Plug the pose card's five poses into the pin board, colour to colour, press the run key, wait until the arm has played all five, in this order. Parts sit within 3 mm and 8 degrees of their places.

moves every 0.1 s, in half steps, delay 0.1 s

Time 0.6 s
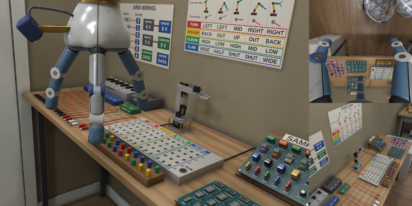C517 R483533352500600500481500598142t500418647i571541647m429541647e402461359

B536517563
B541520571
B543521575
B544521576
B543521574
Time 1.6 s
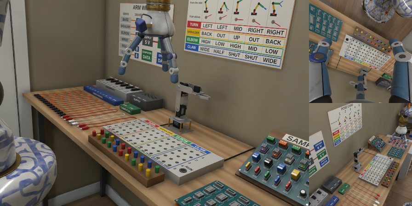C517 R501533437500600499438501579142t500418647i571541647m429541647e426461405

B507503511
hold
hold
hold
hold
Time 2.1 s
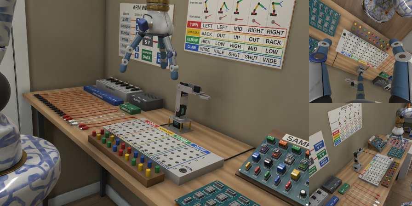C517 R500533439500600500437500578142t500418647i571541647m429541647e426461407

R497508499500494500500t500503500i498499500m502499500
R497518497500488500500t500508500i493496500m507496500
R493530494500484500500t500512500i490494500m510494500
R491538493500484500500t500511500i491495500m509495500
R488548492500484500500t500508500i491495500m509495500
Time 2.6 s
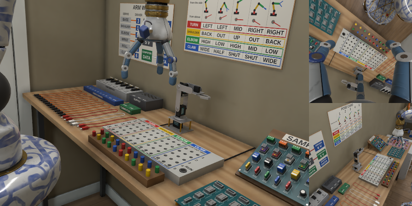C517 R499539438500600499430500571125t500430647i561535647m439535647e426461407

R487556490500486500500t500506500i491495500m509495500
R486560491500486500500t500505500i491495500m509495500
R486558491500484500500t500505500i491495500m509495500
R487558490500484500500t500506500i491495500m509495500
R487560490500486500500t500507500i491494500m509494500
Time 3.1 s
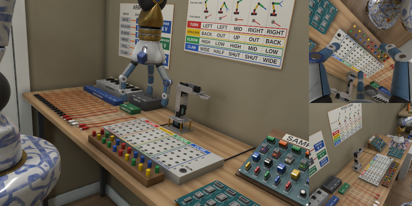C517 R496554435499600499421500561099t500439647i548528647m452528647e426461407

R487560490502486499500t500508500i490494500m510494500
R487560490501484497500t500508500i490494500m510494500
R488560492499484498500t500508500i490494500m510494500
R489560494500484500500t500508500i489494500m511494500
R491560493500486500500t500509500i489494500m511494500
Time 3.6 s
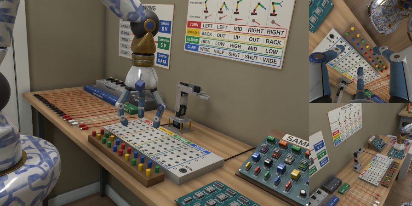C517 R493570433500600500413500549069t500451647i534519647m466519647e430462409

R490560491500486500500t500512500i489494500m511494500
R491558493499486498500t500512500i489493500m511494500
R494556496499486498500t500513499i489494499m511494499
R497550497500488500500t500513499i494497499m506497499
R497542497500492500500t500513500i495497500m505497500
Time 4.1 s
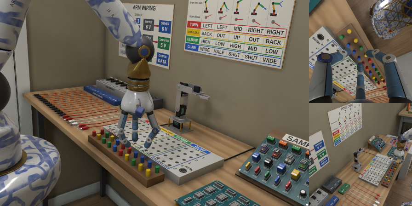C517 R491587432499600500407500537032t500471646i519511647m481511647e437465413

R499528498t500512500
R499518498t500505498i490494496m510494496
R500510500t500501500i499500500m501499500
Rt500502500i501501500
Rt500502501
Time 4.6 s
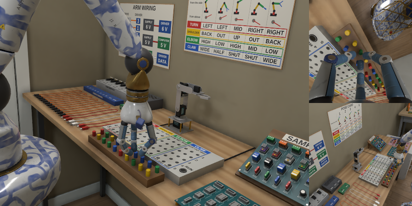C517 R491590432500600499407500536021t500480646i515509646m485509646e440467414

hold
hold
hold
R498510501
R499518503
R499516503
